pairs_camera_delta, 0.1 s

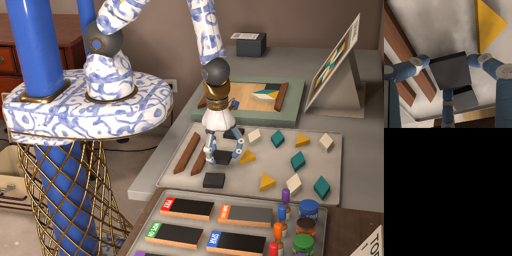R 80 73 1474, 7 88 46, 43 39 -81, 62, tips 0 -39 147, 34 20 147, -34 19 147. Base. Camera 1594, -7 -88 -46

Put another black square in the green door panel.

position x=+7 y=-25 z=+10 rotation rx=+0.0 ry=-0.1 rz=+0.1 grip=-15 thumb thumb_x=+0 thumb_y=+3 thumb_z=+0 index index_x=-4 index_y=-3 index_z=-1 middle middle_x=+4 middle_y=-2 middle_z=-1 | base forward=+0 left=+0 turn_left=+0.0
